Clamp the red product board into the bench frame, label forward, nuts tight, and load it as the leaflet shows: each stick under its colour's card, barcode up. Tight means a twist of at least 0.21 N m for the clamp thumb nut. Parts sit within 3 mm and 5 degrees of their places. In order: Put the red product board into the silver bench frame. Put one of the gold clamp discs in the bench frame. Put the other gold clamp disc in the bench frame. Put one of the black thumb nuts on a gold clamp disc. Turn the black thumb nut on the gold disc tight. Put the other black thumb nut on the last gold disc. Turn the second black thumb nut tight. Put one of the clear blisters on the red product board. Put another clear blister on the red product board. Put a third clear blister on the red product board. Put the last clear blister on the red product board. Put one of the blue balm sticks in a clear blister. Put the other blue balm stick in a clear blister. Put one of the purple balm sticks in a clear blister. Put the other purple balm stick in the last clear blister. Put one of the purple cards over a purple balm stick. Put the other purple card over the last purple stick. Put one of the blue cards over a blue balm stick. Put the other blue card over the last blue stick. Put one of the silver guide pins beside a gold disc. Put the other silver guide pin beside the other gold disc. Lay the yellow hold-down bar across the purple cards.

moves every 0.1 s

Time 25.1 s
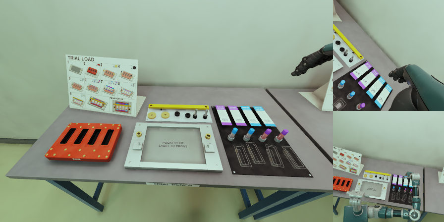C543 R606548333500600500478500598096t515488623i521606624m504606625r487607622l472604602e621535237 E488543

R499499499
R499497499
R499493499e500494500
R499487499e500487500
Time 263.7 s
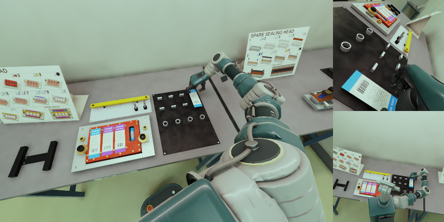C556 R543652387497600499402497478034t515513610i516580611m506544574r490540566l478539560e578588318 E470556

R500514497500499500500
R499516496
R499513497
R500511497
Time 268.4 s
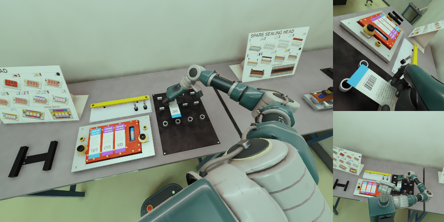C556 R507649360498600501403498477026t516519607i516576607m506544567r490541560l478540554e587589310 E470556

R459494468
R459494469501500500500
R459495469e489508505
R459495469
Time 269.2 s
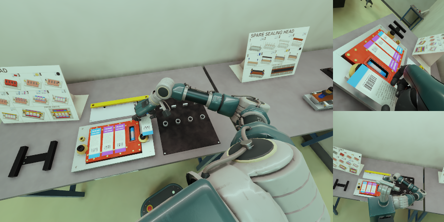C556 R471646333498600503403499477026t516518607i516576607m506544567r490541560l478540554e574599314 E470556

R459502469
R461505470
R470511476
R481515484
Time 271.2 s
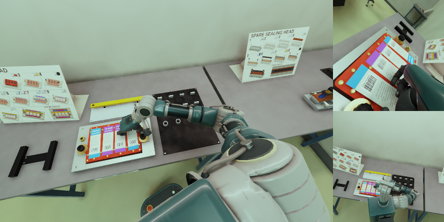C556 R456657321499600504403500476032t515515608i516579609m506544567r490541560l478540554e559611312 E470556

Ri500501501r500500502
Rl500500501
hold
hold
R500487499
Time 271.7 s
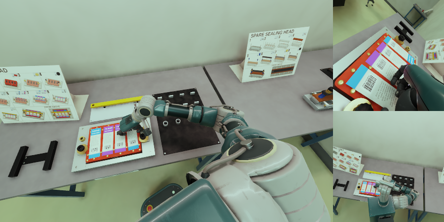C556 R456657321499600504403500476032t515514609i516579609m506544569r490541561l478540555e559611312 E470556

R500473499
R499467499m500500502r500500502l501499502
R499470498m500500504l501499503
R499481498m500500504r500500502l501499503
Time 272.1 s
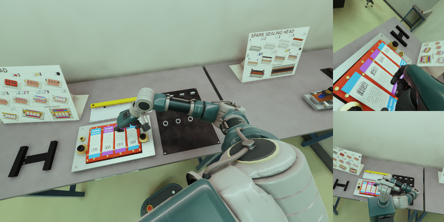C556 R456645321499600504403500476033t515514609i516580610m506544571r490541563l479539557e559607315 E470556

Rm500500503r500500502l500500502
Rl500500502
Rm500500501
Rr500499501
hold
R500500499
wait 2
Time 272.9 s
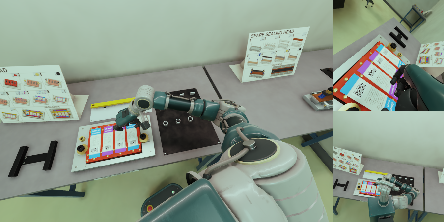C556 R456643321499600504403500476033t515514609i516580610m506544574r490540566l479539560e558607316 E470556

hold
Rt501500501i500501502m500500501
Rt501496508i501507509m500501512
Rt503488513i503516514m499514535
Rt498479512i506521511m499537546
Rt499479506i506517504m501557536
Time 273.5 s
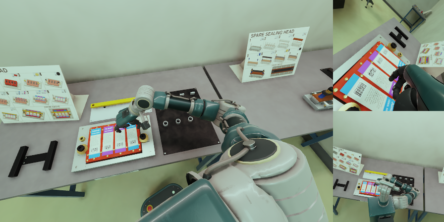C556 R456643321499600504403500476060t517502622i518598624m505556610r490540566l479539560e558607316 E470556

Rt500487502i505508500m501547516
Rt500495500m501528502
Rt500498500
R499500499
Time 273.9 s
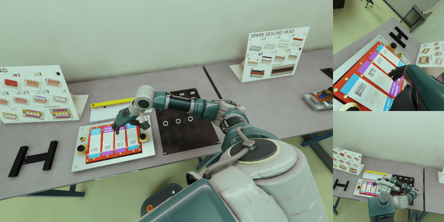C556 R456643321499600504403500476096t515489623i523605624m506605625r490540566l479539560e559607316 E470556

hold
Rm500501500
R502499505500501500500t500506501i500490501m500494500
R505498517500504500500t499512501i500484501m500488500
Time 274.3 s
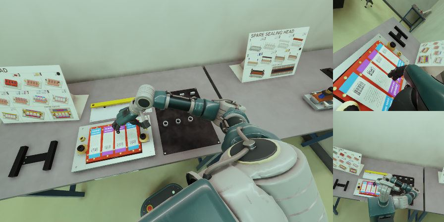C556 R456643323499600503403500478096t515490623i523599625m506602625r490540566l479539560e559606316 E470556

R509498531500508500500t499514501i500485501m500488500
R512498541499510500500t500511501i500487500m500488500
R514497546499511500500i500487500m500488500
R514497547499512500500t500504498i500488500m500488500
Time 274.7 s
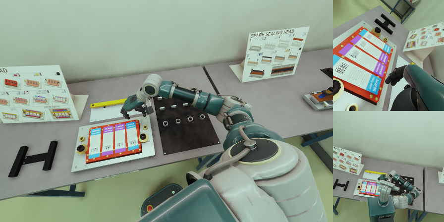C556 R462642342499600502400500493065t515503625i523581625m506586625r490540566l479539560e562603317 E470556

R514497547499512499500t500509499i500488500m500488500
R514498547499511499500t500511500i500488500m500488500
R513500543500510500500t500512500i500495500m500488500
R510502534500509500500t500511500i500495500m500490500
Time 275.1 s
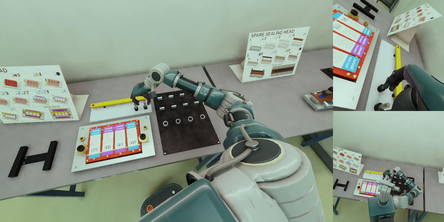C556 R468642361500600500400500509039t515516624i523569625m506571625r490540566l479539560e562600319 E470556

R506502521500506500500t500511500m500495500
R502501508t500500499i500499500m500499500
Rt500504499i500497499m500497499r500500498l500500498
Rt500503500i501500500m500499500r500500501l501500500
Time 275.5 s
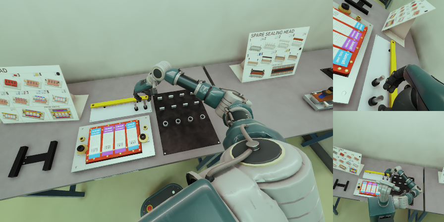C556 R469642365500600500401500513029t515522624i523566625m506567625r490540565l479539559e561600320 E470556

Rr500500501
Rt500503501l500500501
Rt500502500i500499500m500499500
Rt500505499i499497499m500497499r500500497l500500498
Rt500501500i499500500m501500500r499500500l501500500
Ri500501500m500501500r500500501
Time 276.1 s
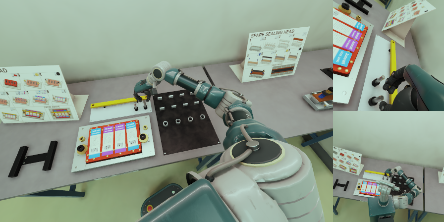C556 R469643365500600500401500513023t515528624i523565625m506565625r490540565l479539559e561600320 E470556

Rl500500501
hold
hold
R500507499
R500514499
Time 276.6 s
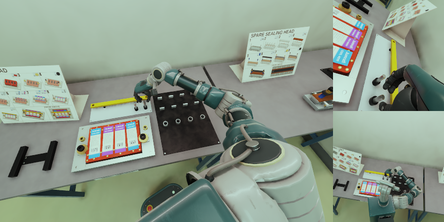C556 R469645365500600500401500513025t515527624i524566625m506566625r490540566l479539560e561600320 E470556

R499517499
R499515500
R500513499
R500509498
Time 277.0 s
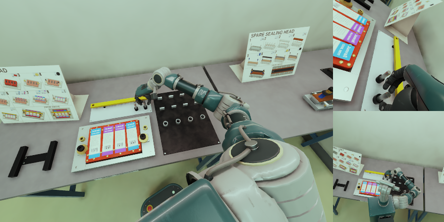C556 R469651366500600500401500513025t515527624i524566625m506566625r490540566l479539560e560602319 E470556

R500505498
hold
hold
Rt500503500i500498500m500498500
Rt500506500i500496500m500496500
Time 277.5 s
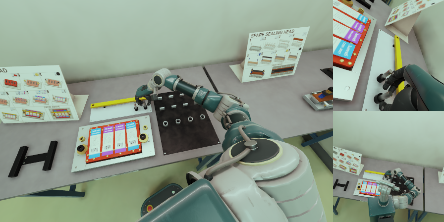C556 R469652366500600500401500513022t515528624i524565625m506565625r490540566l479539560e560603318 E470556

Rm500496500
Rt500505500i500496500m500496500
Rt500504500i500496500m500496500
Rt500504500i500496500m500496500
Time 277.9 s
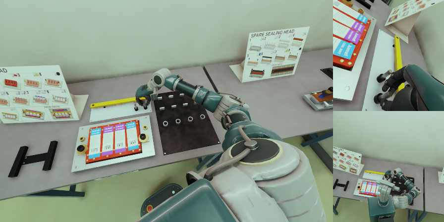C556 R469652366500600500401500513011t515535624i524560625m506560625r490540566l479539560e560603318 E470556

Rt500504500i500496500m500496500
Rt500505500i500496500m500496500
Rt500505500i500496500m500496500
Rt500501499i499500500m501500500
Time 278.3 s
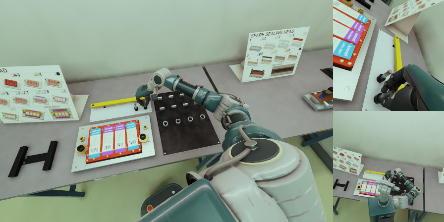C556 R469652366500600500401500513005t515537625i524557626m506557626r490540566l479539560e560603318 E470556

Rt500506498i499498499m500498499r500500499l500500499
Rt501510496i499497498m500497497r500500497l500500497
Rt501509497m500496498l501500497
Ri499496499m500496498r500500497
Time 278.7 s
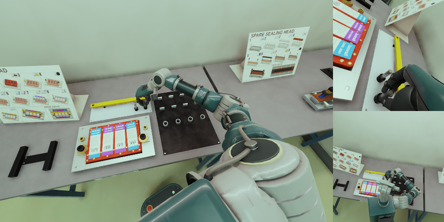C556 R469652366500600500401500513004t516539624i524558625m506557625r490540564l479539557e560603318 E470556

Ri499495499r500500497l501501498
Rr500500497l501500498
Rr500500497l500500498
Rr500500497l500500498
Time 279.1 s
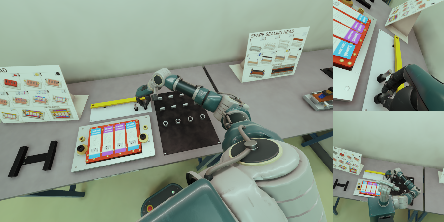C556 R469652366500600500401500513004t516538624i524557625m506557625r490540560l479539554e560603318 E470556

R500495499
R500491499r500501497l500501498
R499487499
R500485497
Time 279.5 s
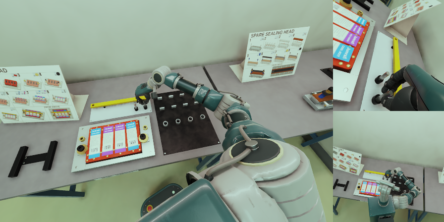C556 R468648366500600500401500513004t516538624i524557625m506557625r490541557l479541552e560602319 E470556

R501483487r499501499l500501499
R502483475
R503485461
R504486451r500502499
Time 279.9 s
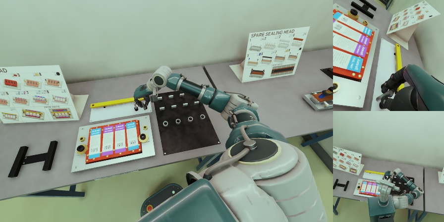C556 R470642353500600500401500513004t516538624i524557625m506557625r490541557l478541551e566600317 E470556

R504489446
R503493447
R503500455
R502505467
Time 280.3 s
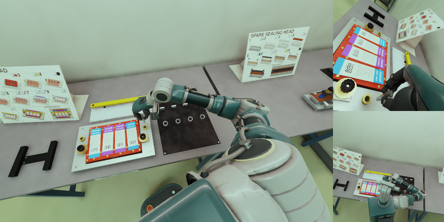C556 R472640333500600501401500513004t516538624i524557625m506557625r490543556l478541551e574601313 E470556

R501504482e506499497
R500501493e503497500
hold
hold
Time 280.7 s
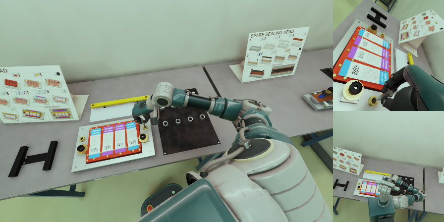C556 R472641330500600500401500513004t516538624i524557625m506557625r490543556l478541551e575601312 E470556

R500507497
R501515495
R501517496
R500515498
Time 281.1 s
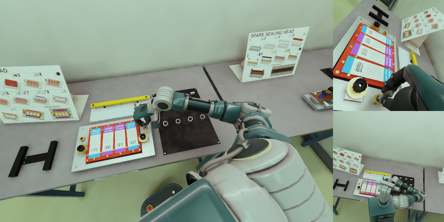C556 R472647330500600500401500513004t516538624i524557625m506557625r490543556l478541551e576602310 E470556

R500515498
R500514498
R499508499
hold
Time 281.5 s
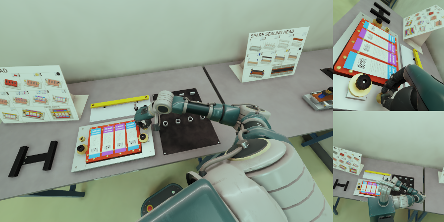C556 R472652329500600500401500513004t515538624i524557625m506557625r490543556l478541551e575604309 E470556

hold
Rt500506498i500497499m500497499
Rt500502500i500499500m500499500
Rt500499500i500501500m500501500
Rt500499500i500502500m500502500
Rt500499500i500502500m500502500
Rt500498500i500503500m500503500
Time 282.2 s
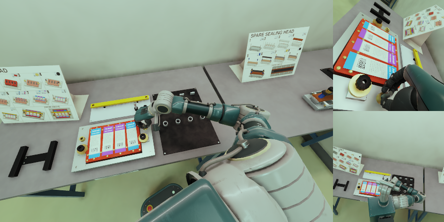C556 R472651329500600500401500513008t515536625i524558625m506559625r490543556l478541551e575604309 E470556

Rt500494500i500506500m500506500r500499501l500499501
Rt500493500i500506500m500506500r500499502l500499504
Rr500498506l500499503
Rr500499504l501499506
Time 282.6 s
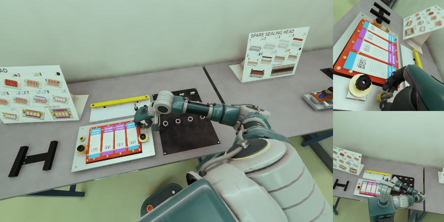C556 R472652329500600500401500513021t515529625i524564625m506565625r490542559l478540554e575604309 E470556

hold
Rr500498503l501499504
Rr500498503
Rr500499503
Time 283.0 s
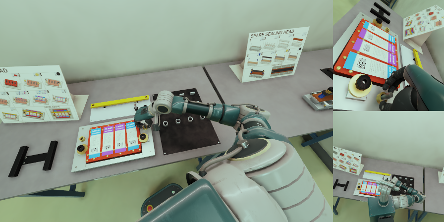C556 R472652329500600500401500513022t515528625i524565625m506565625r490539563l479539559e575604309 E470556

R500499498
Rr500501501
R500498499r500501501
R500494499r500501501
R499489499
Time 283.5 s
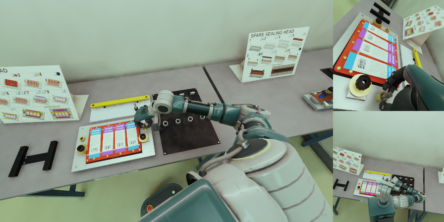C556 R472650329500600500401500513022t515528625i524565625m506565625r490540565l479539559e576603309 E470556

R499485499
R498482501t500498500i500502500m500502500
R493482511
R487484524t500499500
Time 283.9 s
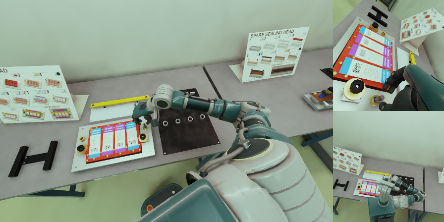C556 R471643332500600500401500513025t515527625i524566625m507567625r490540566l479539559e574602312 E470556

R480491536
R477498543
R476502545
R477504544
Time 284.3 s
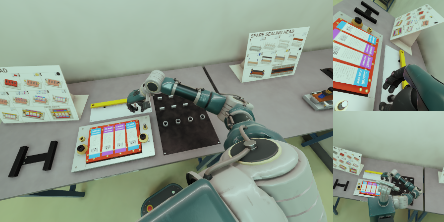C556 R462642350500600499401500513025t515527625i524567625m507567625r490540566l479539559e561602318 E470556

R480504537
R485503528
R492501515
hold
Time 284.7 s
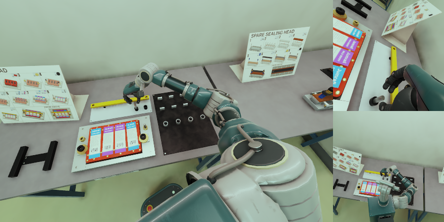C556 R455643362500600499401500513025t515527625i524567625m507567625r490540566l479539559e550602322 E470556

R500499499
hold
R499501499
R499507499
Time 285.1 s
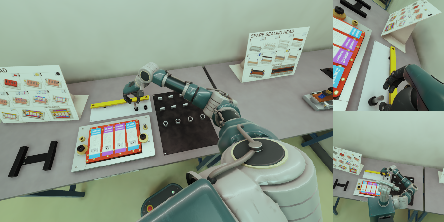C556 R455643363500600500401500513025t515527625i524567625m507567625r490540566l479539559e550602322 E470556

R500514499
R500516499
R500514499
R500512499
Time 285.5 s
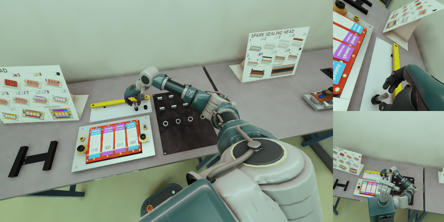C556 R455650363500600500401500513025t515527625i524567625m507567625r490540566l479539559e549604321 E470556

R500510498
hold
R500501499
hold
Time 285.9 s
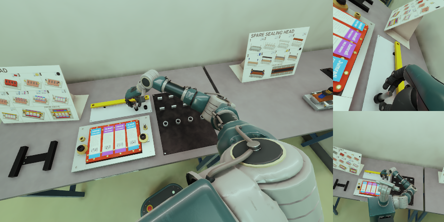C556 R455652363500600500401500513025t515527625i524567625m507567625r490540566l479539559e549605320 E470556

Rt500506500i500495500m500496500
hold
Rt500506500i500495500m500496500
Rt500506500i500494500m500495500
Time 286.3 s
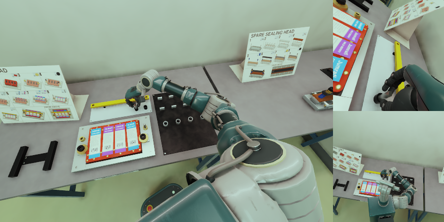C556 R455652363500600500401500513014t515533625i524562626m506563625r490540566l479539559e549605320 E470556

Rt500505500i500495500
Rt500505500i500494500m500495500
Rt500506499i500494499m500495500
Rt500500499i499499499m500495500
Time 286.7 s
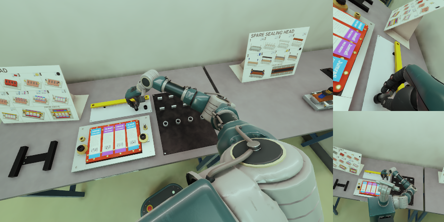C556 R455652363500600500401500513005t515537625i525556626m507557626r490540566l479539559e549605320 E470556

Rt500502499i499498499m500499500
Rt501507498i499496499m500499499
Rt501511497i499495499m500499498r500500497l500500498
Rt501509498
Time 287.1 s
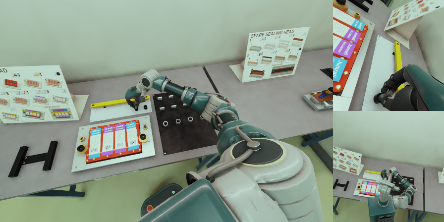C556 R455652363500600500401500513004t514538624i524556626m507557625r490540564l479539558e549605320 E470556

Rm499497499r500500497l501500497
Rt501507498r500500497
Rr500500497l501501498
Rr500500497l500500498
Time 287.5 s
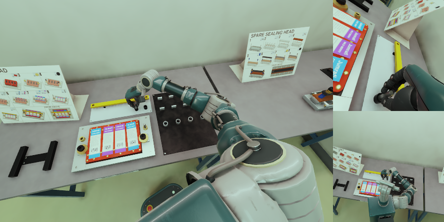C556 R455652363500600500401500513003t514538625i524556626m506557625r490540561l479540555e549605320 E470556

Rr500501498l500500498
R499497498r500501498l500501498
R499494498i499495498
R500489499t501508497r499501498l500501499
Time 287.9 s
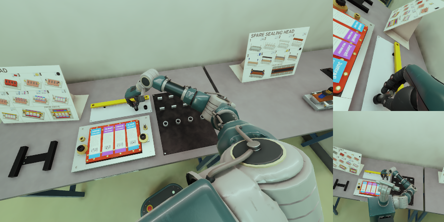C556 R455651363500600500401500513003t514538624i524556626m506557625r491541559l479540553e549605320 E470556

R500486499l500501499
R495484495m500496498r499501499l500501499
R487483488t501508498r500501499
R477485480l500500499
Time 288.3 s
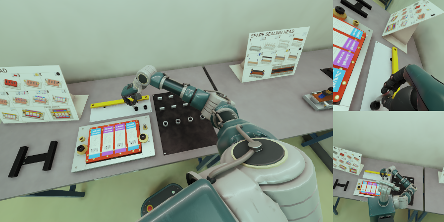C556 R451644360500600500401500513003t514538624i524556625m506557625r490542557l478542552e548603321 E470556

R467488472
R461491467r500501499
R460493465
R460494465
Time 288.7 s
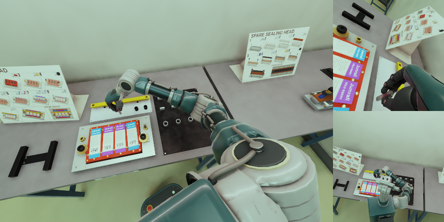C556 R435641347500600500401500513003t514538624i524556625m506557625r490543556l478541551e538605321 E470556

R461495466
R460496465
R460496465
R460496465
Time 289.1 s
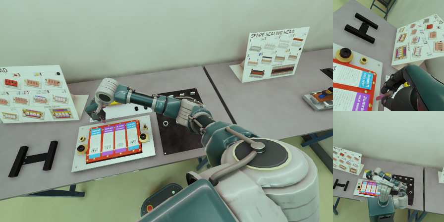C556 R418639332500600500401500513003t514538624i524556625m506557625r490543556l478541551e523607319 E470556

R460497466
R461499466e463498490
R461500466e463496489
R465502469
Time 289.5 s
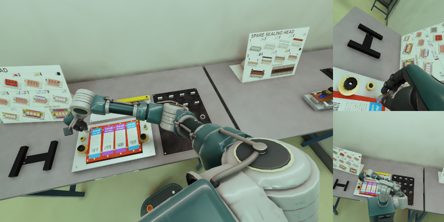C556 R401639318500600500401500513003t514538624i524556625m506557625r490543556l478541551e508607314 E470556

R472505475
R482506483
hold
hold
